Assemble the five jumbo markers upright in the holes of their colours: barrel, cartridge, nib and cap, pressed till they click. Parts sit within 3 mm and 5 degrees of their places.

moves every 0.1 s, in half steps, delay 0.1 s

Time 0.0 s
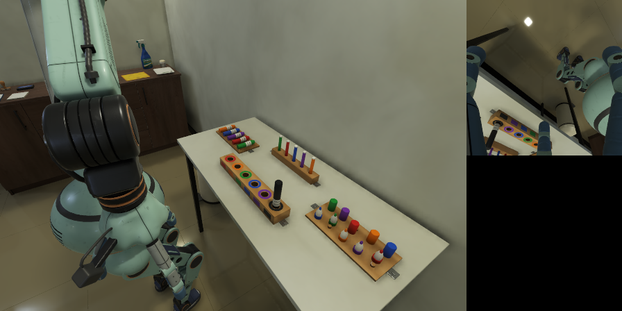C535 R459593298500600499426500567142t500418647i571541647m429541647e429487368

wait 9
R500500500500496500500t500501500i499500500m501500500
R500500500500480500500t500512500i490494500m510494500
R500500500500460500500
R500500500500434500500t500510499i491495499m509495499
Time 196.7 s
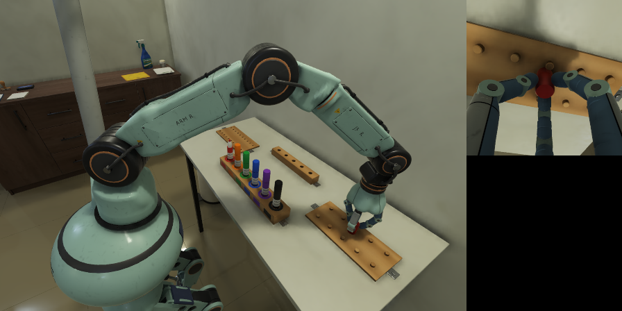C535 R586642352500600500525500403019t500483646i516509646m485509646e513532356

R500498500t500512494m515491491
R500486500
R498468502m514491492
R489444510500498500500
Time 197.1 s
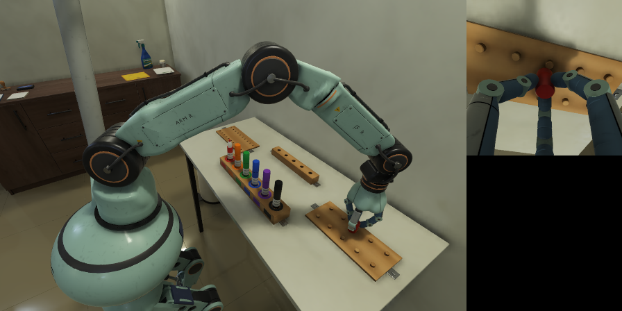C535 R586639352500600500525500403018t500484646i516509646m485509646e512530356

R477424521
R461418538500496500500
R448424550500494502500
R441428555500492502500
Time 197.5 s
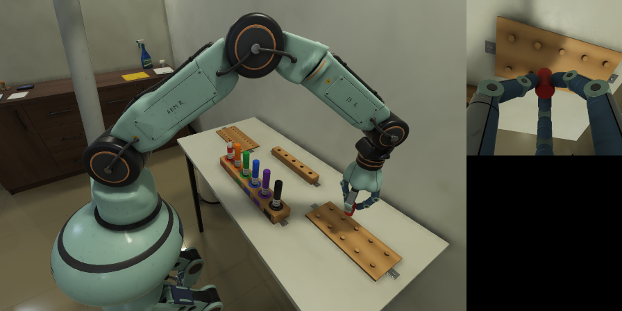C535 R578622359500600500528499404018t500484646i516509646m485509646e502516360

R437430559500492502500
R437434557500494502500
R434436560500494502500
R430446564500492502500
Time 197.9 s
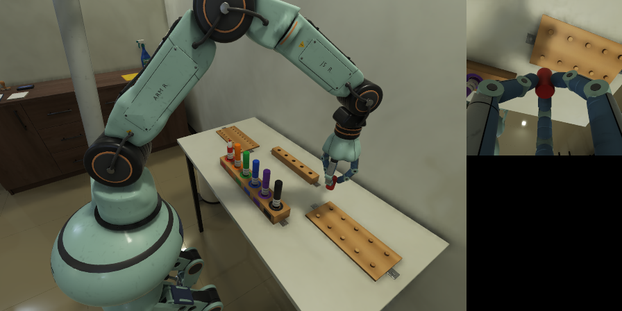C535 R564608372500600500533499405018t500484646i516509646m485509646e488502365

R427460569500492502500
R423478573500492502500
R421492573500492500500
R421500571500490502500
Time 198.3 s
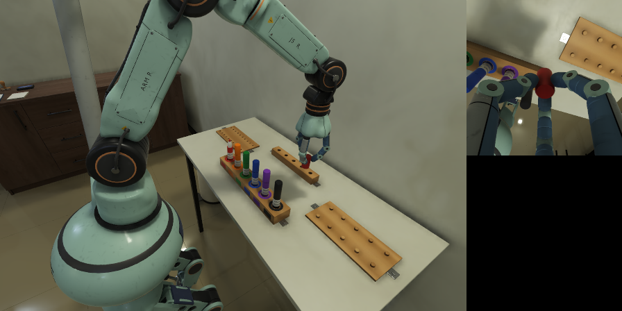C535 R548602387501600499538499408018t500484646i516509646m485509646e475494369

R419500574502490502500
R421500573502492502500
R423500573500492502500
R423500573500492502500
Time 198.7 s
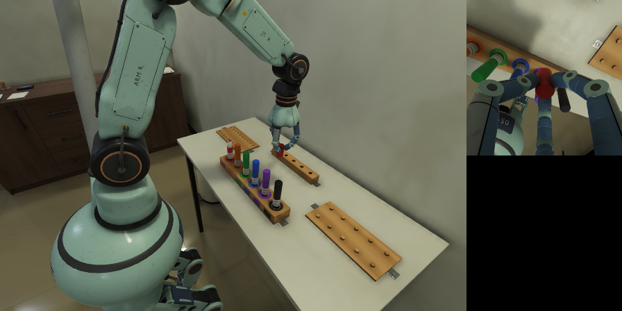C535 R531602404500600499545499411018t500484646i516509646m485509646e466490372

R419502574500490500500
R421500573502490500500
R421500573502492502500i484493491m513490492
R421500573500492502500
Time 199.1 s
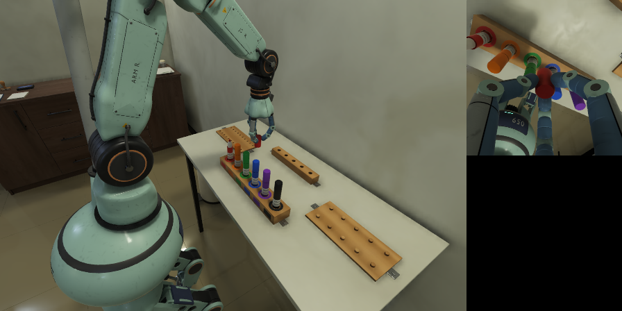C535 R513602420501600500551499414018t500484646i516509646m485509646e459488374

R421502573500492502500
R423508571502492502500
R429514568502492502500
R447522552500492502500
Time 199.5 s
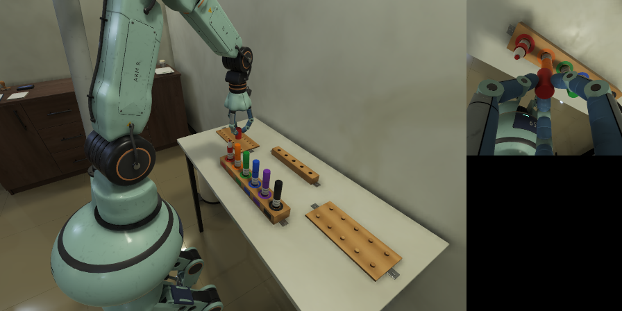C535 R496604435501600500556499417018t500484646i515509645m484509646e456488379

R466524533
R484518516
hold
hold
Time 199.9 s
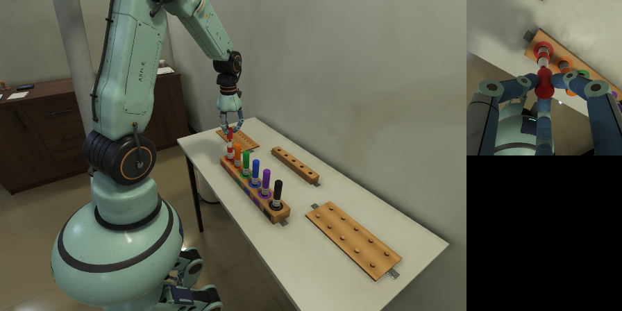C535 R492607440500600499558500418018t500484646i515509645m484509646e457490382

hold
R498508502
R499516504i486492492m515491492
R499520504
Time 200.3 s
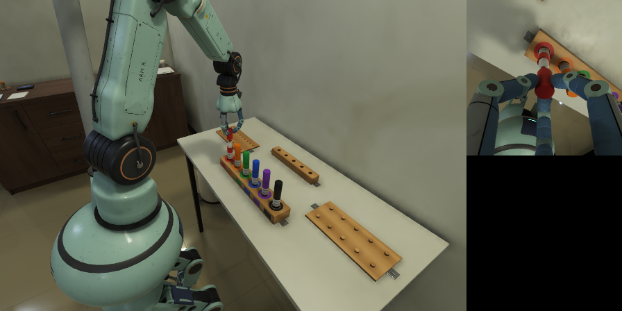C535 R492609440500600500558500418018t500484646i515509645m485509646e457490383

R500524502
R500528500
R500532500
R500532500
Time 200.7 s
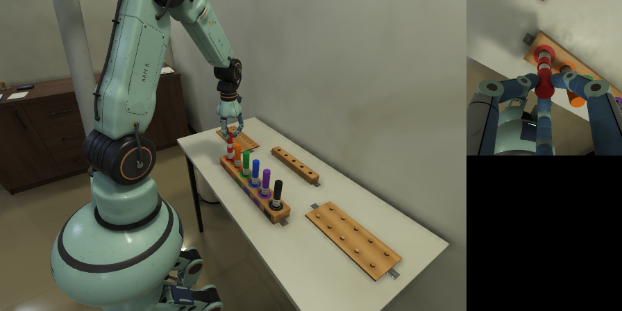C535 R492615441500600500558500418018t500484646i515509645m485509646e459492386

R500526500
R500514500
hold
hold
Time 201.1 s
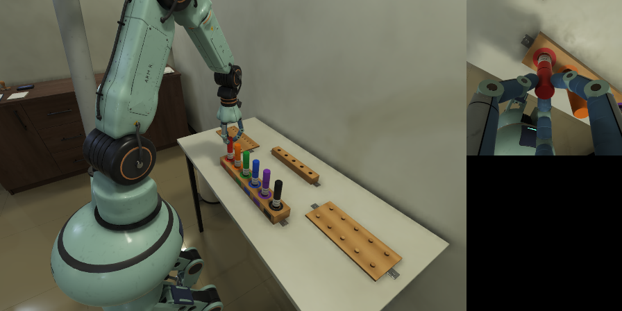C535 R492618441500600500558500418019t500483646i515509645m485509646e461493388

Rt500508496i489494494m511493494
R500500500t500503499i496498498m504498498
Rt500499500i501501500m499501500
Rt500497500i502502500m497501500
Rt500495500i504502500m496502500
R502498500t500490500i508504500m492504500
R500486500t500492500i506503501m494503500
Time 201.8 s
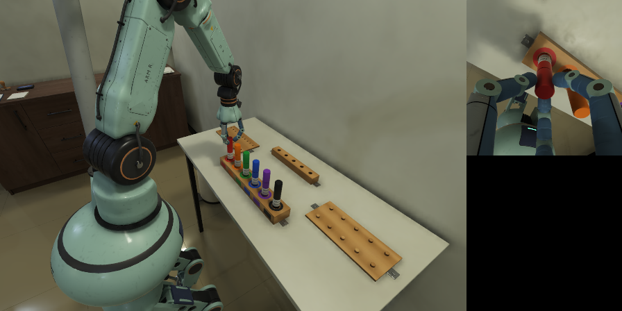C535 R492618441500600500558500418027t500479646i518511645m481511646e461493388

R500474500t500504500i498499501m503498500
R500470500t500504501i497499501m503498501
R500470500t500504500i496498500
R500482500t500505500i496497500m504498500
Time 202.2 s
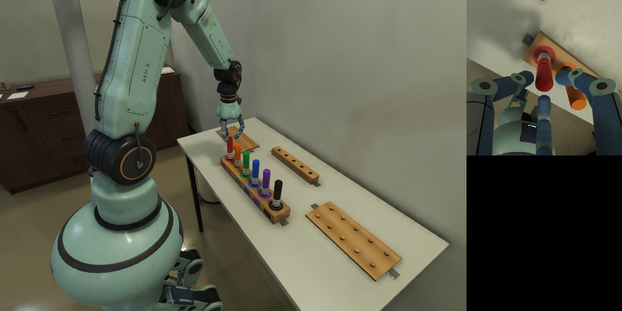C535 R492613441500600500558500418029t500478647i520512647m480511647e458491385

R500494500i496497500m505497500
Rt500505500i496498500m505497500
Rt500505500i496498500m505497500
Rt500505500i496498500m505497500
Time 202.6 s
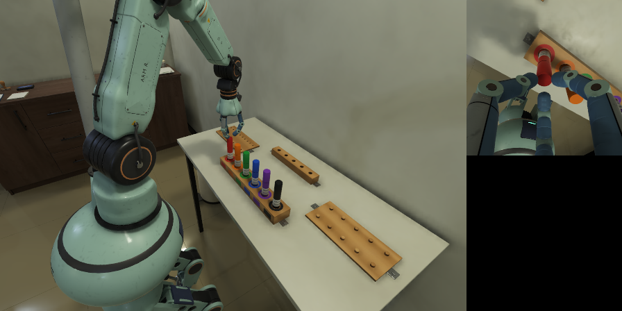C535 R492611441500600500558500418019t500484647i516509647m485509647e458491384

Rt500505500i496497500m505497500
Rt500505500i495497500m505497500
Rt500505500i495497500m505497500
Rt500505500i495497500m505497500
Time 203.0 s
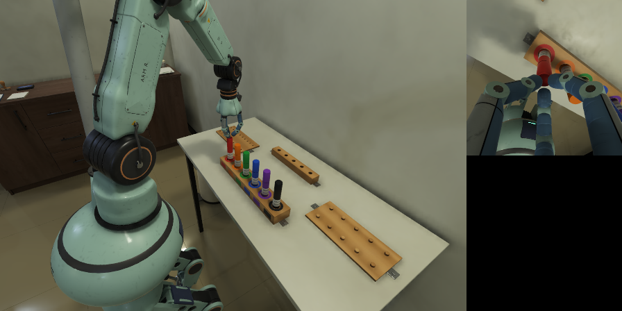C535 R492611441500600500558500418006t500490647i511506647m490505647e458491384

Rt500505500i495497500m505497499
Rt500504500i495497500
Rt500504498i495497497m506497497
Rt500505497i494496496m508495496
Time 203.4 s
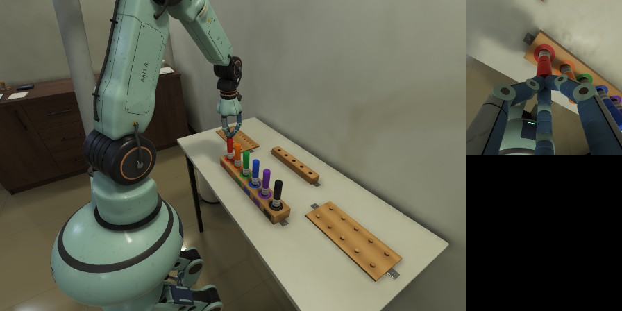C535 R492611441500600500558500418000t500493647i507504647m494504648e458491384

Rt500506497i494496496
hold
Ri494497497
R500504500
R500512500
R500520500t500505498m507496497
R500522500
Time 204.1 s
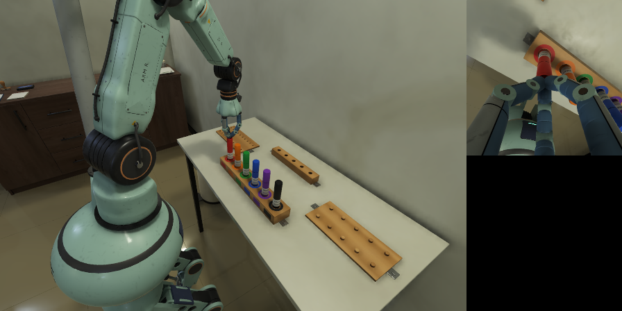C535 R492613441500600500558500418000t500493647i507504647m494504647e459491385

R498528500t500508496i489494494m511494494
R498532500t500520488i475486482m525485481
R500536500t500530478i465480467m535479466
R500536498t500531477i464479464m536478463
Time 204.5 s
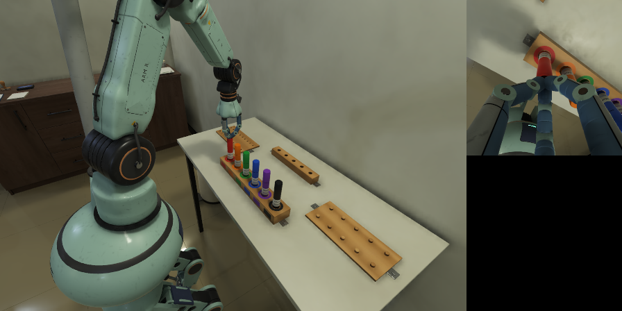C535 R492613441500600501558500418000t500495647i506503646m495504646e459492386

R500524498
R498502498
R500488500
R500488500
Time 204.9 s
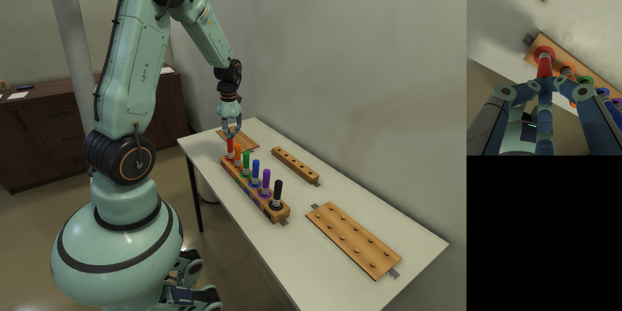C535 R492613441500600500558500418000t500495646i506503646m496504646e459491385

hold
hold
hold
R510498483
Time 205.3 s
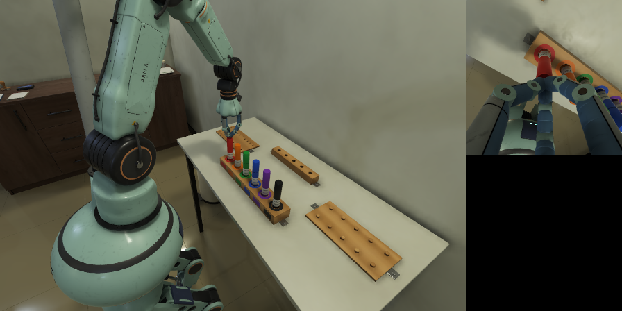C535 R492612441500600500558500418000t500495646i506503646m496504646e458491385

R521498463
R531498445t500529478i465480465m535479464
R536498439t500524482i470483473m530482472
R526504454t500518487i476487481m524486480
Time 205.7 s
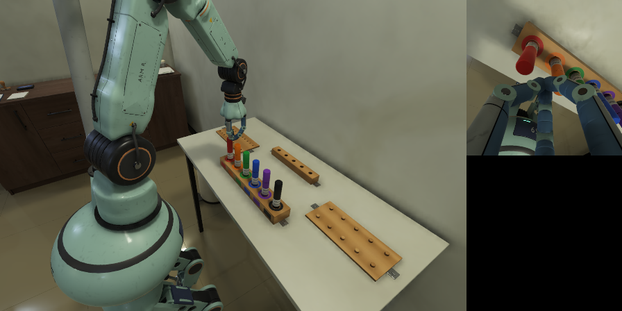C535 R498611430500600500558500418000t500495646i506503646m496504646e459489379

R513510478t500511492i484492488m517490488
R503520494t500505497i492496495m509495495
R502526498t500501499i497499498m503499498
R500528500i497500498
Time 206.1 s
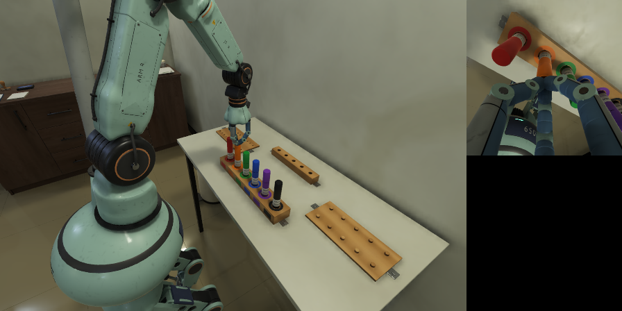C535 R500613427500600500558500418000t500493646i507503646m495504646e460490379

R500532500t500513492i484492489m517491489
R500532500t500523484i471484476m529484475
R500528500t500529479i465480467m535480466
R500508500m534480467
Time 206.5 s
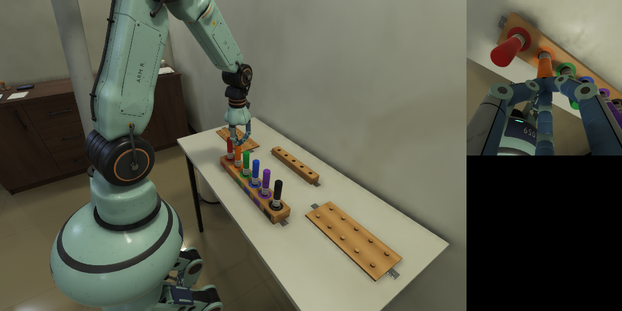C535 R500614427500600500558500418000t500495644i506503644m496504644e460490380

R500488500m534479467
R500484500t500499502i500500502m500499502
R498488500t500500502i499500502
Ri497499501m500498501
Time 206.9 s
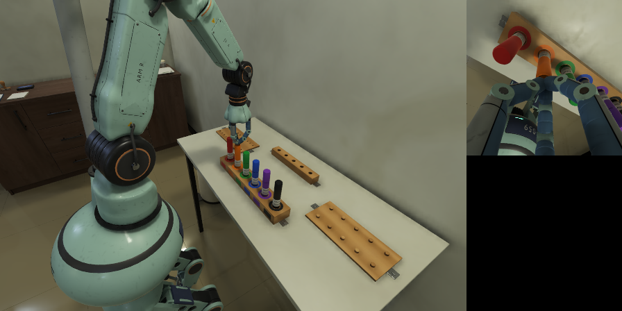C535 R499612427500600500558500418000t500493647i508504647m494505647e459489378

Rt500512493i483491489m516489489
R502500498t500524484i470483475m530481474
R510500483t500531476i463479462m537478461
R521498465t500530477i464480463m536478462
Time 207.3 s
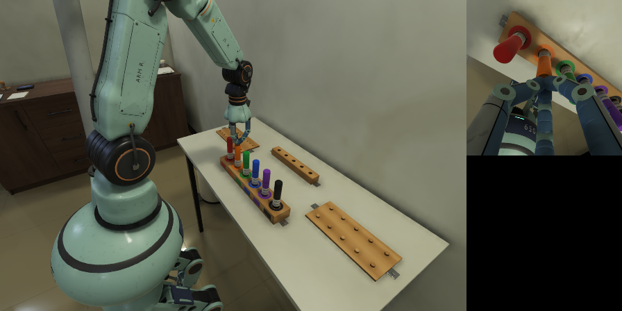C535 R500611426500600500558500418000t500495646i506503647m496504647e459489378

R531498447t500524482i469483472m530481471
R534500439t500518488i476487481m524485480
R524504454t500511493i483492488m517490488
R513512478t500505496i491497494m509495494
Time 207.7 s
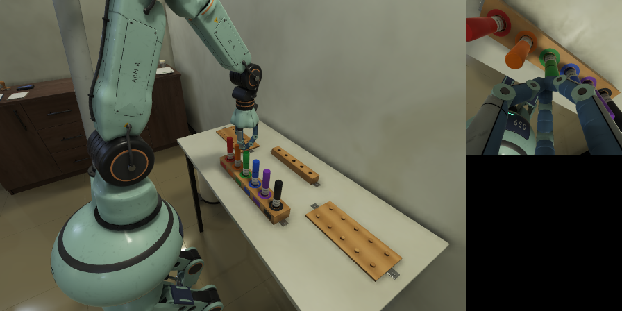C535 R507612414500600500558500418000t500494646i506503647m496504647e459488374

R505520493t500501499i497500498m503498498
R502524498
R498528500t500502498m503498498
R498532500500500500500t500505497i493498497m506496497
